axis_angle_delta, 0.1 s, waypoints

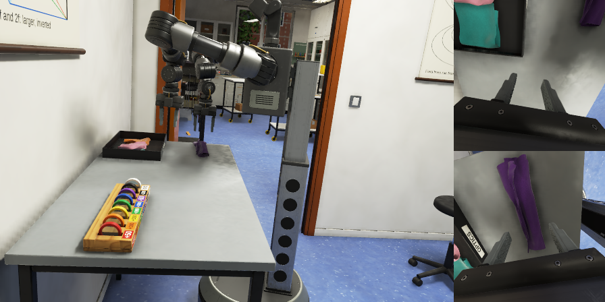R 344 -103 112, 0 1 -100, -97 -25 0, 74. L 441 176 176, 3 0 -100, -99 -12 -3, 48. Base. Camera -24 1655 464, 13 -96 -25, -98 -16 9

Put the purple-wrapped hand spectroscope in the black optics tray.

right position: 0.0 0.3 -0.9; rotation: -0.01 -0.19 -0.98 1.7; gripper: 7.7
left position: -3.6 4.9 0.4; rotation: 0.16 0.80 -0.58 0.5; gripper: 5.3
base: 0.0 0.0 0.0
